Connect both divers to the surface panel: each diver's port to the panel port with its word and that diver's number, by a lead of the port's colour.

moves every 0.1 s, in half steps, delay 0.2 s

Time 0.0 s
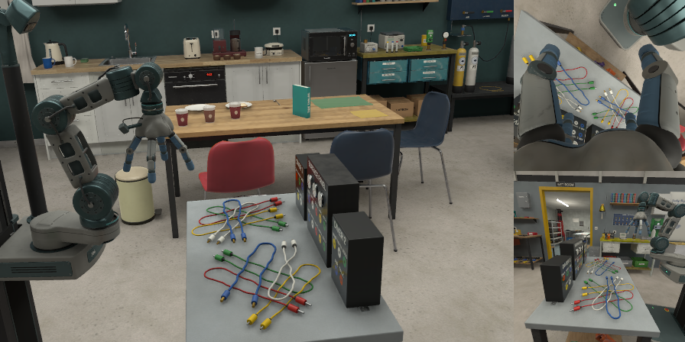C520 R426622603500600500501500600160t500407658i593500658m500593658r407500658e358580600

hold
B504500506
B513500520
B524501538
R504502502 B534502553
B539502559
R502500502 B538502557
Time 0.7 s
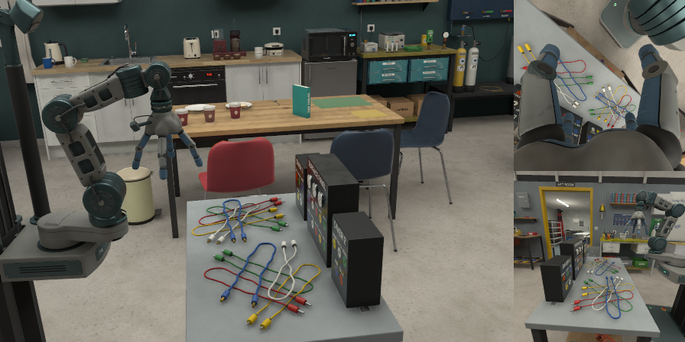C520 R434621611500600500494500600160t500407658i593500658m500593658r407500658e364580602

B532502549
B523501534
B512500514
R497498495 B510500496
B520500484
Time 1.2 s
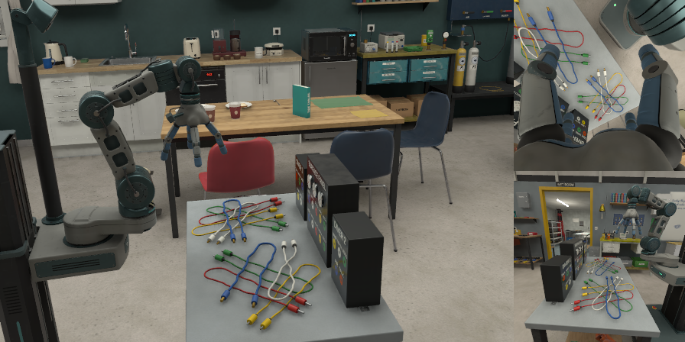C520 R449622633500600500476500597160t500407658i593500658m500593658r407500658e383580612

B535499473
B545499466
R504502499 B547499466
B540499472
B526500482
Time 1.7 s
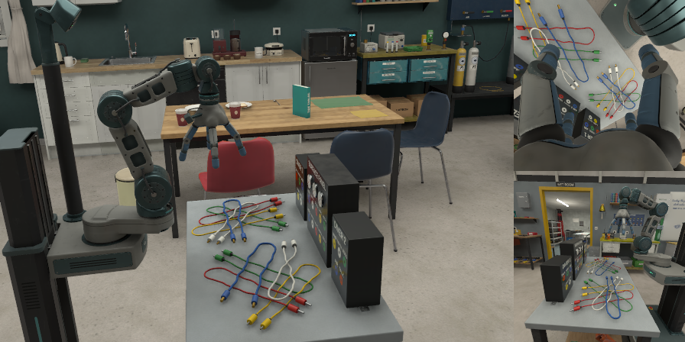C520 R466622628500600500484500599160t500407658i593500658m500593658r407500658e397580612

hold
hold
hold
hold
hold
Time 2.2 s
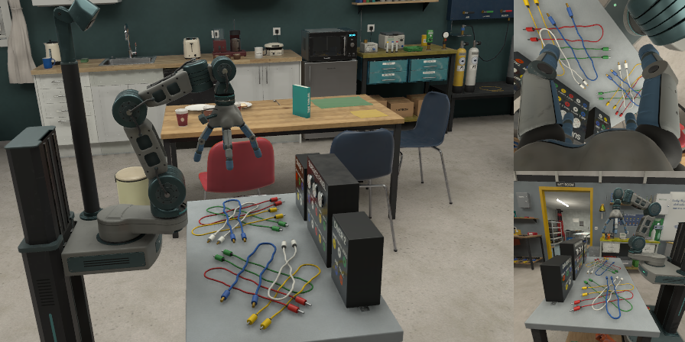C520 R475621624500600500488500599160t500407658i593500658m500593658r407500658e409580612

hold
hold
hold
R500498500
R500486500e500486500
R500470500e500470500
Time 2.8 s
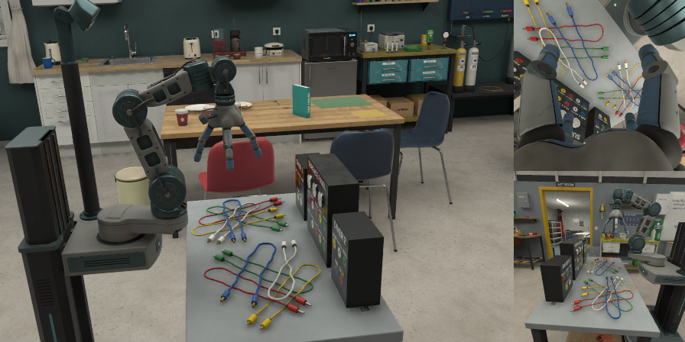C520 R475622624500600500488500599160t500407658i593500658m500593658r407500658e408580612

R500458500e500458500
R500456500e500456500
R500464500e498460500
R500480500e498476500
hold
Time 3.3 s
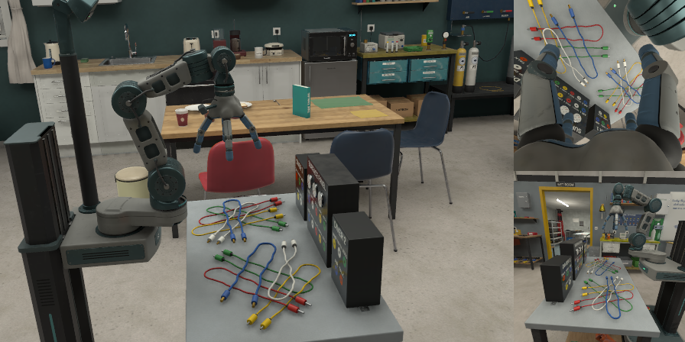C520 R475613624500600500488500599160t500407658i593500658m500593658r407500658e409572612

hold
hold
hold
E497503
E481517
E459538
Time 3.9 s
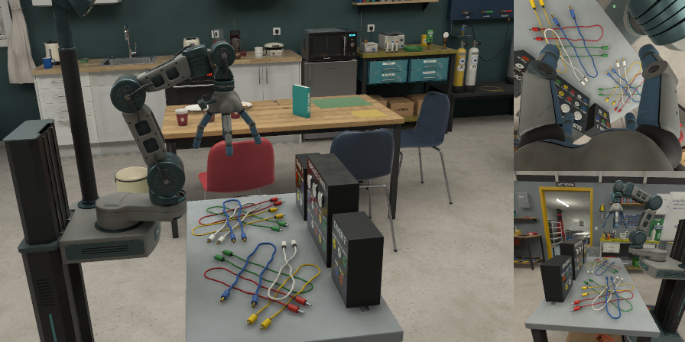C520 R475611624500600500488500599160t500407658i593500658m500593658r407500658e408569612

E444552
E450547
hold
hold
hold
